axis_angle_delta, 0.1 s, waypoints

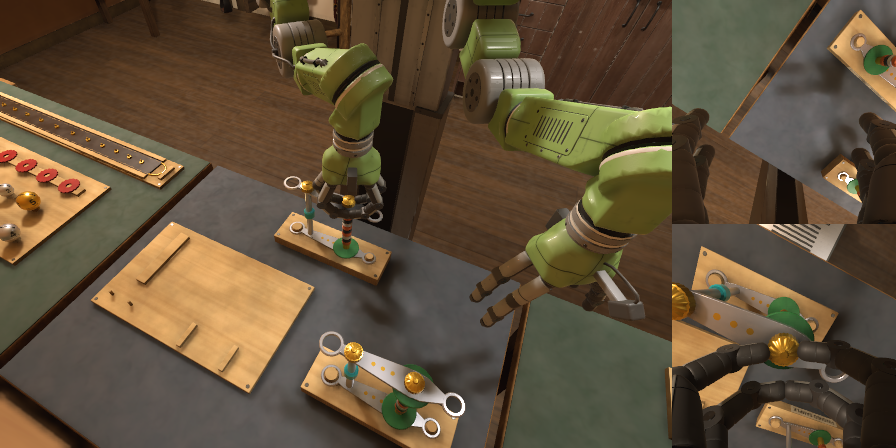R 351 80 1030, 0 0 -100, -44 90 0, 20, tips 18 -18 131, 18 18 131, -18 6 130, -18 -5 130. L 422 395 1081, 0 0 -100, 59 -81 0, 126, tips 18 74 147, 18 -74 147, -18 -74 147, -18 74 147. Base. Camera 768 258 1540, -57 -28 -77, -45 89 1

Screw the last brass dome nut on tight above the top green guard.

right position: -0.1 -1.6 0.0; rotation: 0.00 -0.01 -1.00 52.6; gripper: 0.6; thumb: 0.0 0.7 -0.3; index: 0.0 -1.2 -0.6; middle: 0.0 -0.8 -0.5; ring: 0.0 0.8 -0.4
left position: 0.0 -0.1 0.0
base: -0.1 0.0 0.0
